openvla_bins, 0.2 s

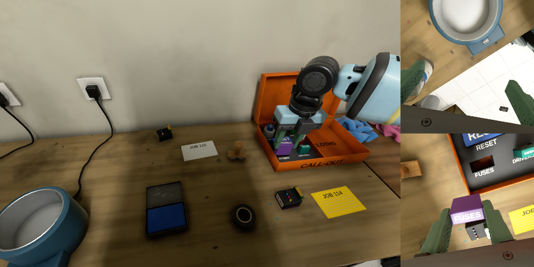R 251 29 528, -1 73 68, 100 -2 4, 41. L -409 134 239, 0 73 68, 76 45 -47, 110. Base. Head -9 43. Camera 1313, 0 -73 -68

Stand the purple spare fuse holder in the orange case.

145 118 146 127 122 120 91 128 128 128 128 128 128 255 128 128 128 128 128
